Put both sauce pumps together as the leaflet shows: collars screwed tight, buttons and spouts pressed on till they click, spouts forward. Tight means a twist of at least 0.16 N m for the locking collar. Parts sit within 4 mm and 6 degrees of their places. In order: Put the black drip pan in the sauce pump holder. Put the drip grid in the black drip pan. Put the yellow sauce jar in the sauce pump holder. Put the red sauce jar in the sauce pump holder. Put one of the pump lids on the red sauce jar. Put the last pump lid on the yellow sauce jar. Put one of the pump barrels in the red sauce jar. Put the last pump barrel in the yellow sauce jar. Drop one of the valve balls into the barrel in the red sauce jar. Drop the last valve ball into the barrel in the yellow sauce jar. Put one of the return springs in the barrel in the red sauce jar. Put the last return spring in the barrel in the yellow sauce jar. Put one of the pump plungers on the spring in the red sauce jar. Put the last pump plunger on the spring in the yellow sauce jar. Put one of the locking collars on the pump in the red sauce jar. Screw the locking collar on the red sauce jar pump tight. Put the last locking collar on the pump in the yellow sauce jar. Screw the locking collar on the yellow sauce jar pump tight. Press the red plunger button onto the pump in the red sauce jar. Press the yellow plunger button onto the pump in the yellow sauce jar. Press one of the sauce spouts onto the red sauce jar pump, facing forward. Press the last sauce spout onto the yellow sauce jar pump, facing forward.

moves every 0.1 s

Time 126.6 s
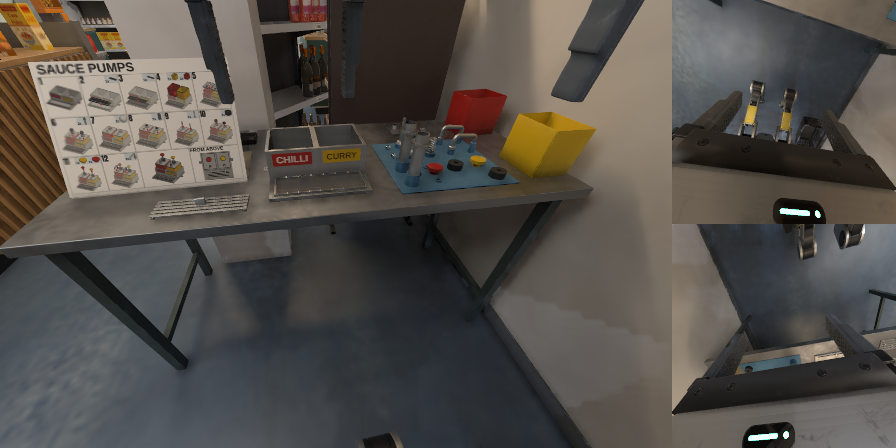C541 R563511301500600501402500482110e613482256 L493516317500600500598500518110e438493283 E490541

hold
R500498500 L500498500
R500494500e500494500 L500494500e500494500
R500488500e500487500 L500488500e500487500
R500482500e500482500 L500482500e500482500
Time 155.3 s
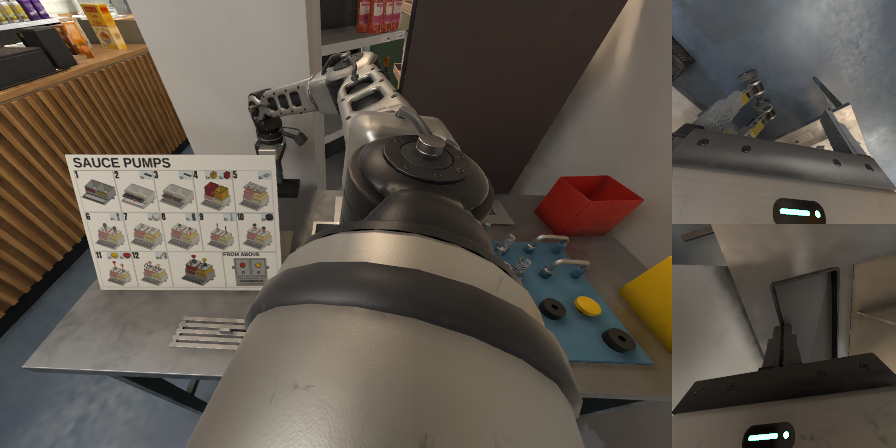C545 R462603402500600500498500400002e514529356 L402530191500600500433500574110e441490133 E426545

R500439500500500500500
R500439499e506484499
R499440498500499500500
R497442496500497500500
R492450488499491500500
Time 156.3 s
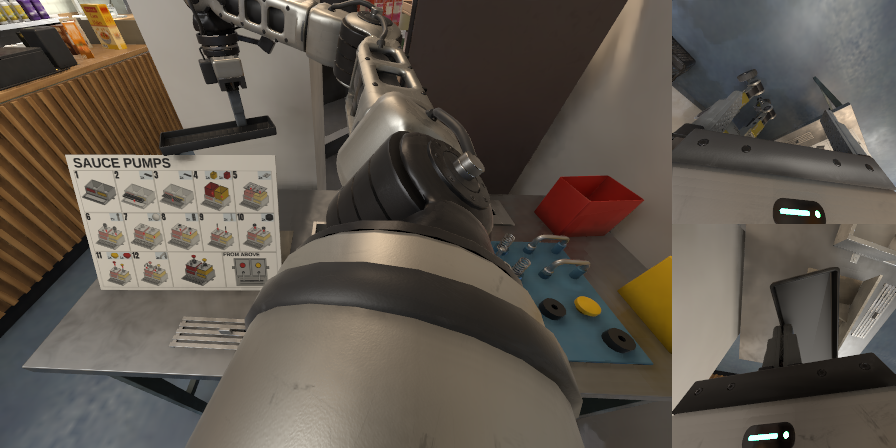C545 R451556385500600501542501409002e515518356 L402530191500600500433500574110e441490133 E426545

R470496450499463500500e486489497
R471496450499463500500e483490497
R474494450499462500500e483490496
R476496450499462500500e481490495
R479495450499463500500
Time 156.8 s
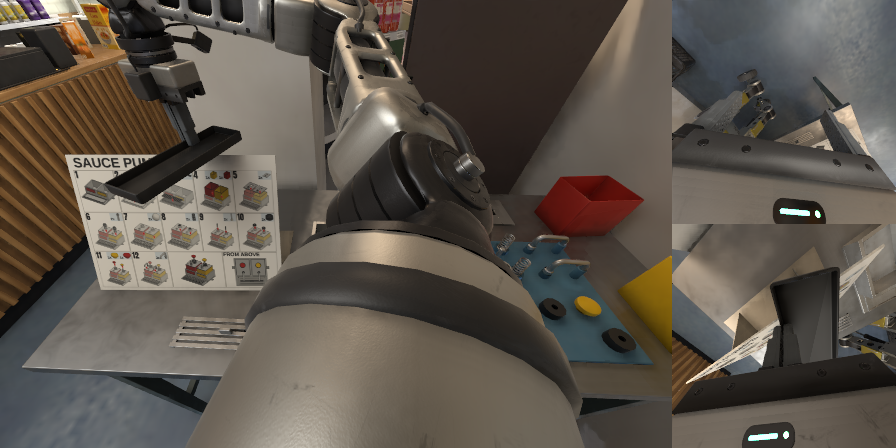C545 R435553355500600501595500468002e506512354 L402530191500600500433500574110e441490133 E426545

R482495449499463500500
R485495449499463500500
R488495449499463500500
R491495449499463500500
R493495448499463500500
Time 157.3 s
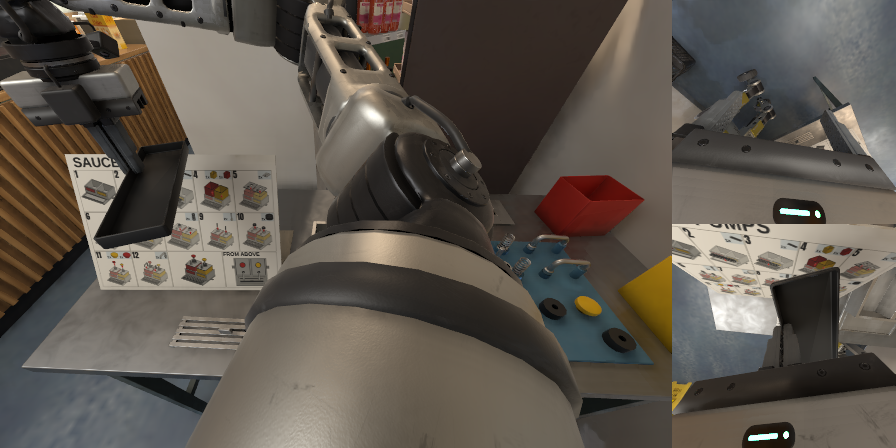C545 R427550326501600500592499538002e494508349 L402529191500600500433500574110e441490133 E426545

R496495448499463500500e480489489
R499495448499463500500
R502495448500463500500
R504495447500463500500
R507495446499463500500
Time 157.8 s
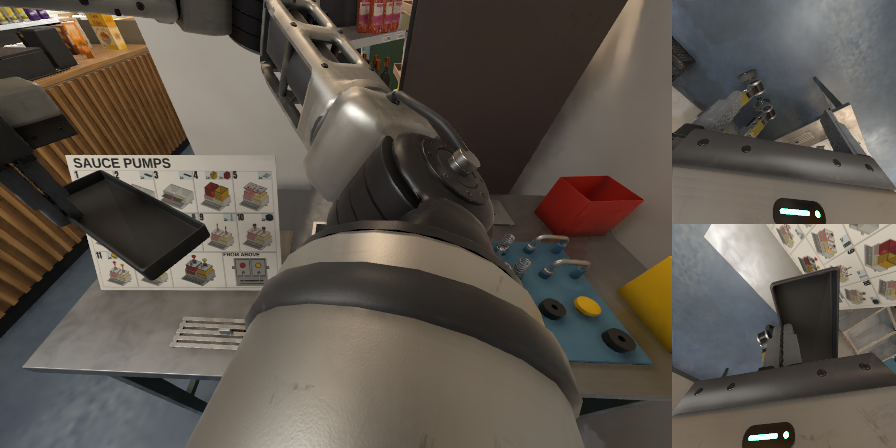C545 R427548297500600501544499590002e482503342 L402530191500600500433500574110e441490133 E426545

R510495446499463500500
R513495446499463500500
R515495446500463500500e477490476
R517495446500463499500e477489472
R518495446499463499500e476491469
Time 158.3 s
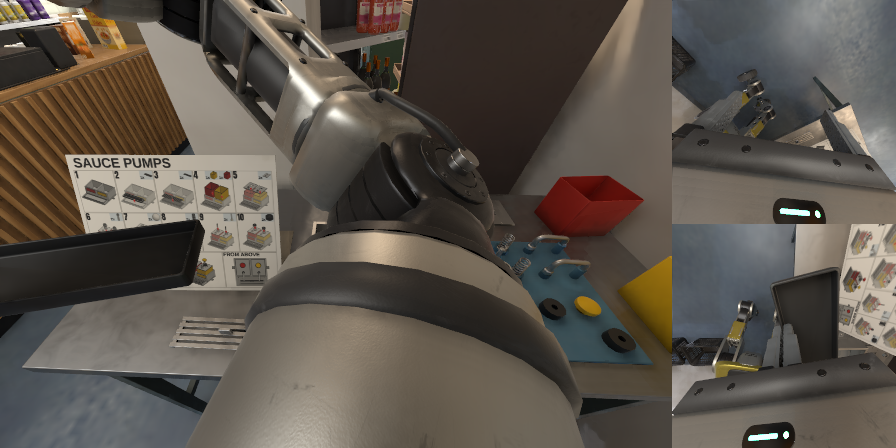C545 R434545269500600501480499598002e469498329 L402530191500600500433500574110e441490133 E426545

R518497447499463500500
R517502449500465500500
R513514458500472500500
R509527469499479499500
R506542483499488499500
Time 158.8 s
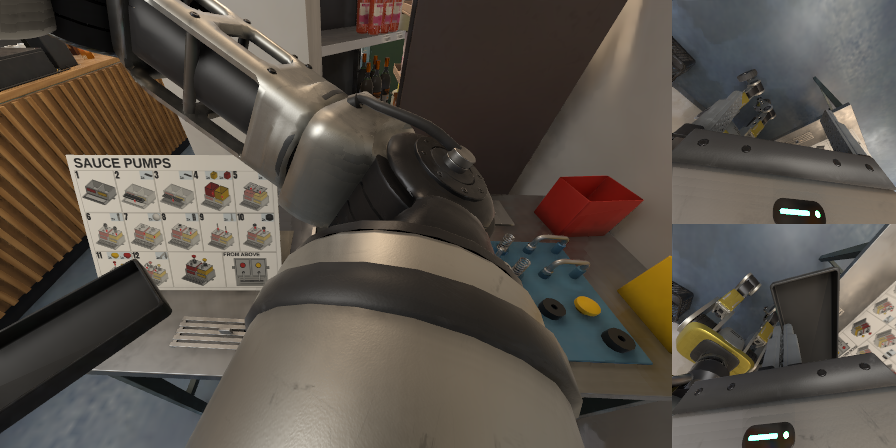C545 R443550242500600500424500565002e456499313 L402530191500600500433500574110e441490133 E426545

R502553493500495500500
R501558498
R501559499
R500558500
R500554501e493524497
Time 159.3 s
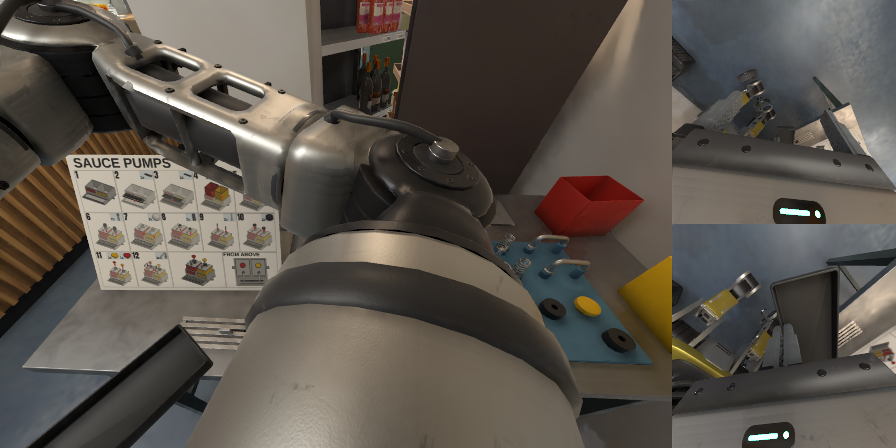C545 R444582239501600500421500561002e450515310 L402530191500600500433500574110e441490133 E426545

R500541501
R500525500
R500511500
R500503501
hold
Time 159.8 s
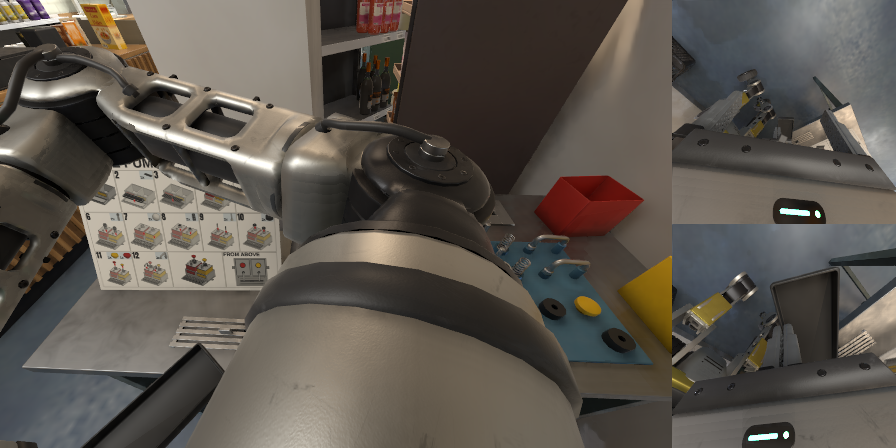C545 R444595240500600500421500561002e448521309 L402530191500600500433500574110e441490133 E426545

hold
B499500500
B492500495
B479500485
B464501475
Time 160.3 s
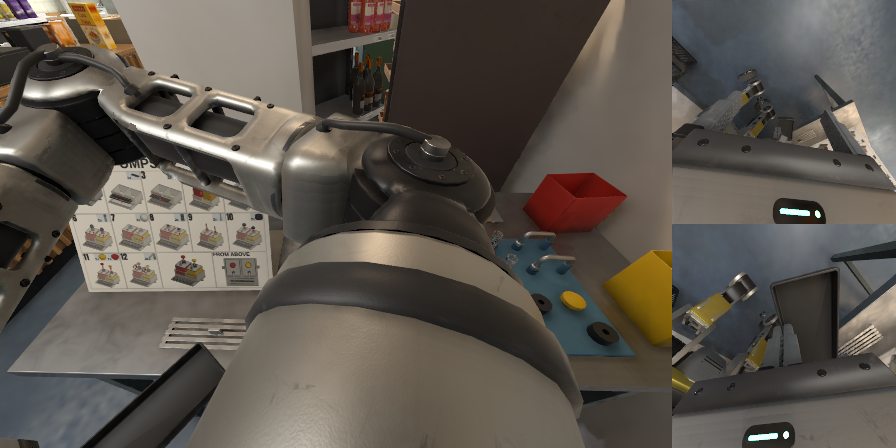C545 R444595240501600500421501562002e446521309 L402530191501600500433500574110e441490132 E426545

B453501467
L502499500 B445502462
B443502460
B445502461
B451502465
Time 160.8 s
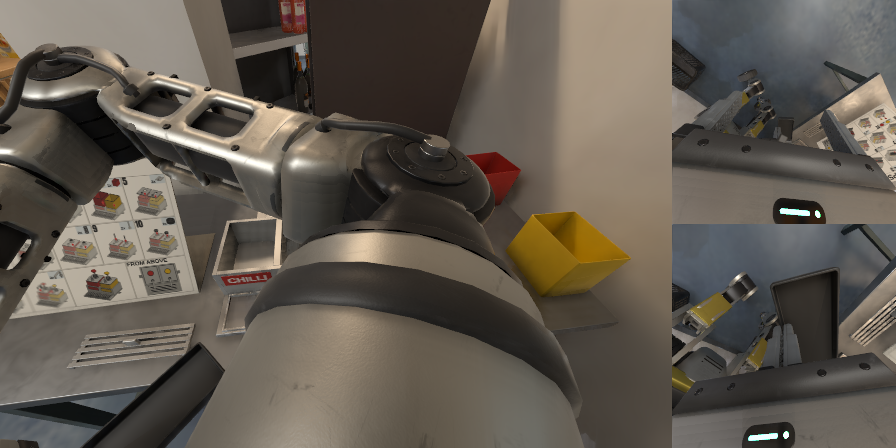C545 R444595240500600500421500561002e448521309 L402529191500600500433500574110e441490133 E426545

B460501472
B473501481
B488500491
hold
hold
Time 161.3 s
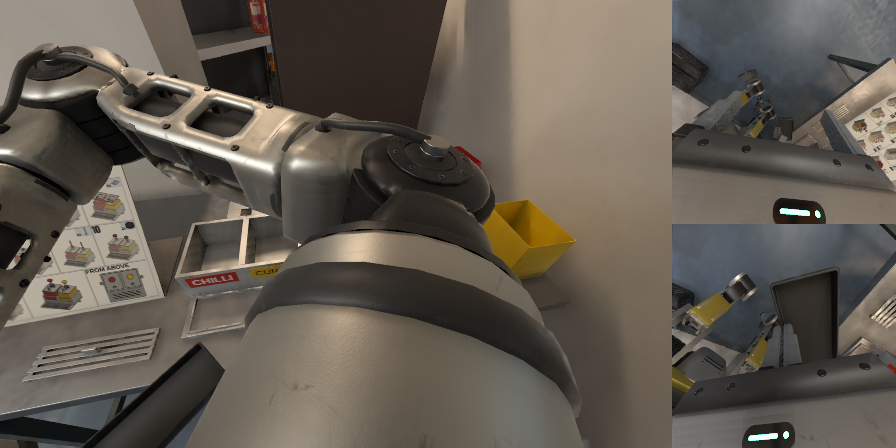C545 R444595240500600500421500561002e449521309 L402530191500600500433500574110e441490133 E426545

hold
L501499499
hold
hold
hold
B502500495
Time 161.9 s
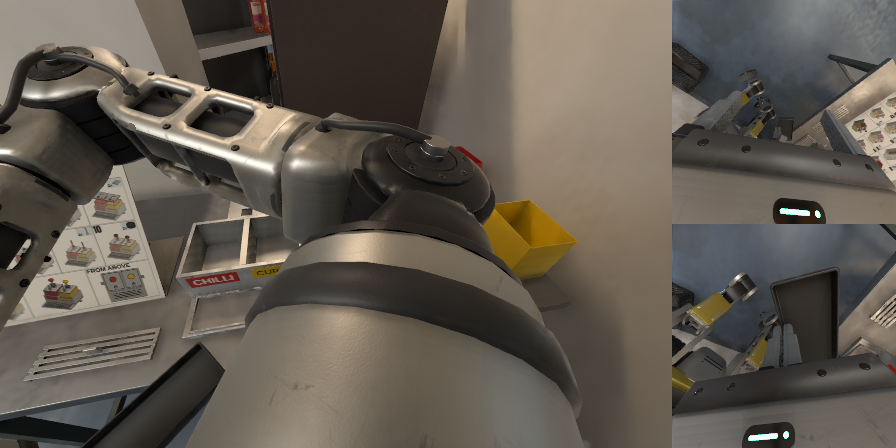C545 R444595240500600500421500561002e448521309 L402529191500600500433500574110e441490133 E426545

B505500486
B508500474
B511500462
L500500501 B515499451
R500500501 B518499442
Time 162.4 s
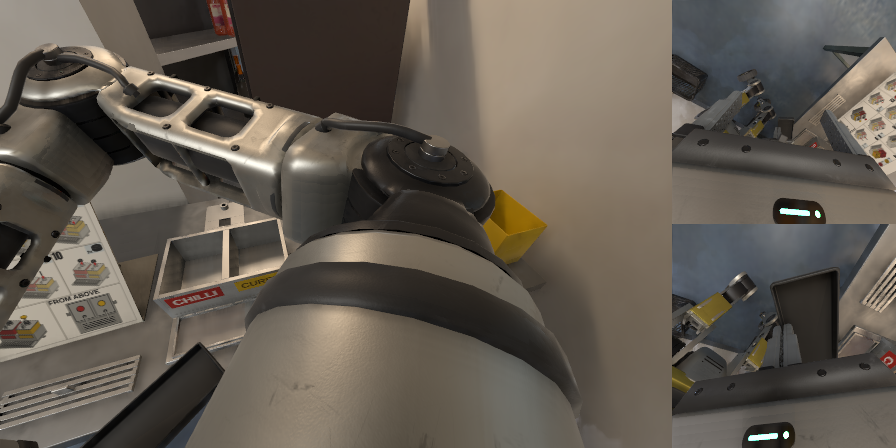C545 R444595240500600500421500561002e447521308 L402530191500600500433500574110e444490131 E426545

L499500502 B520499436
B522499430
B523498426
B523498425
L500500501 B523498425
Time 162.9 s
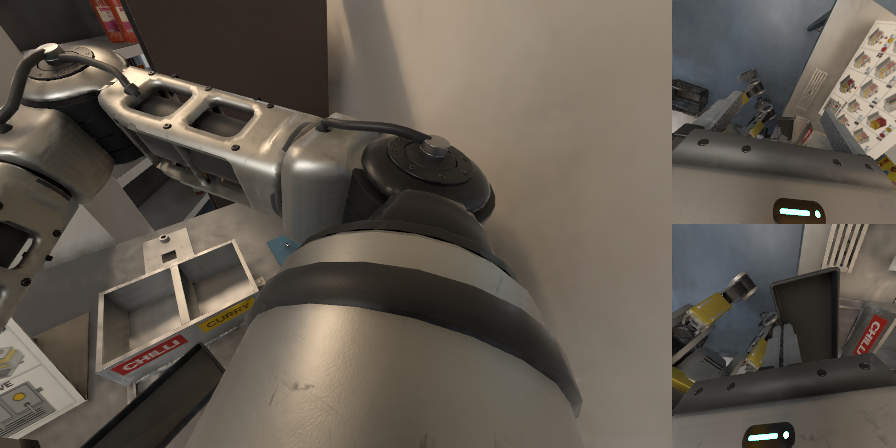C545 R444595240500600500421500561002e447521307 L402529192500600500433500574110e445490130 E426545

B522499427
B521499431
B519499438
B517499445
L501500499 B514499454
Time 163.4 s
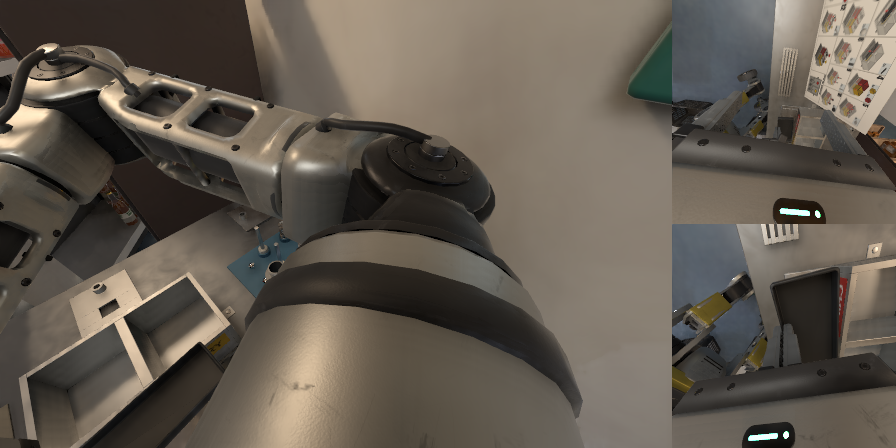C545 R444595240500600500421500561002e449521309 L402529192500600500433500574110e441489133 E426545

B511499465
B507500476
B503500488
R500499499 L501500498
hold
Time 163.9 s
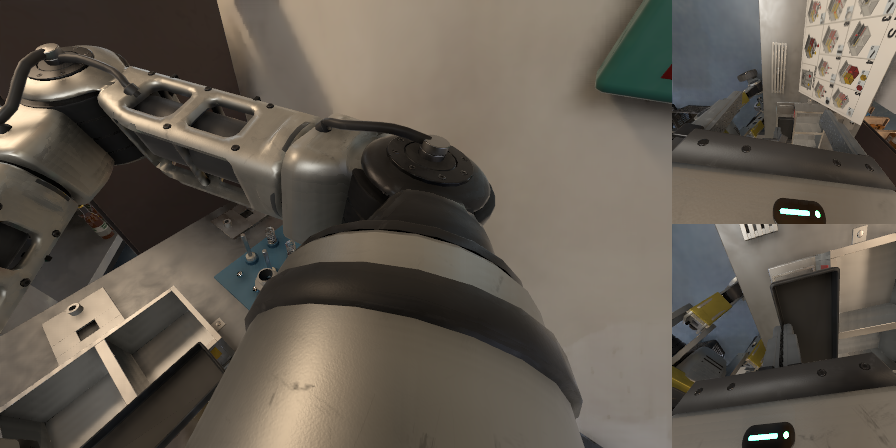C545 R444595240500600500421500561002e448521309 L402530191500600500433500574110e441490133 E426545

hold
hold
hold
E509500
E532502
E564504
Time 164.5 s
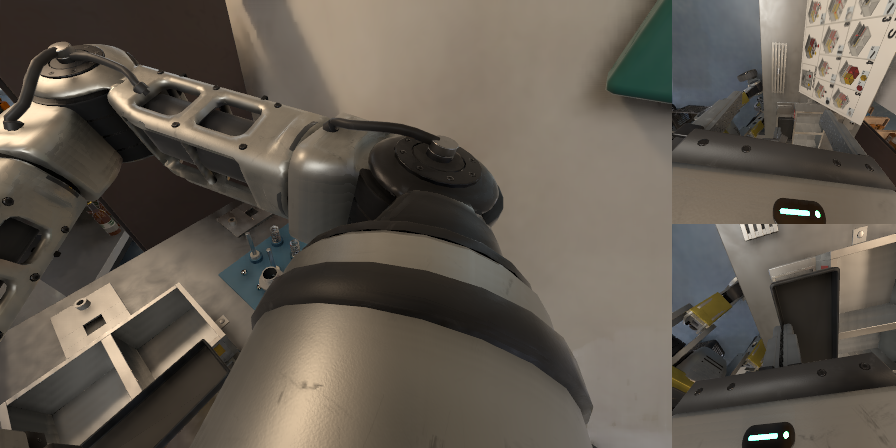C545 R444595242500600500424500565002e452521312 L400530196500600500436500577110e437490135 E428545

E596507
E621509
E634510
E634510
E619508
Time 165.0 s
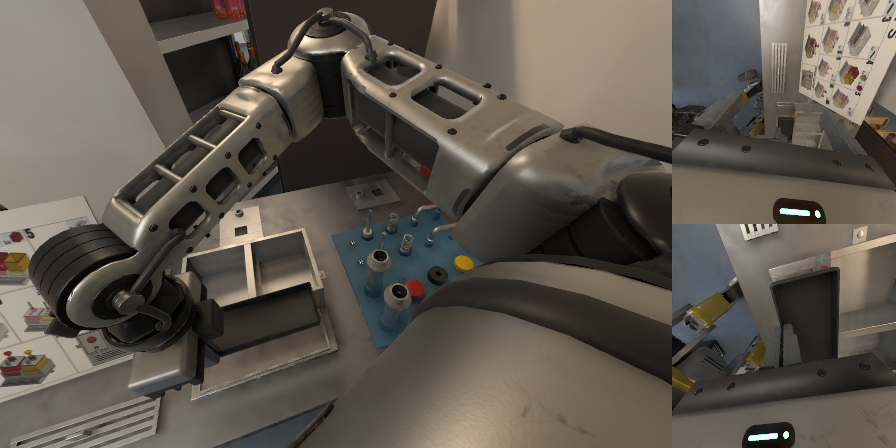C547 R464594276500600500476500597002e511520327 L401529264500600500493500600110e396489193 E464547

E592506
E557504
hold
hold
hold
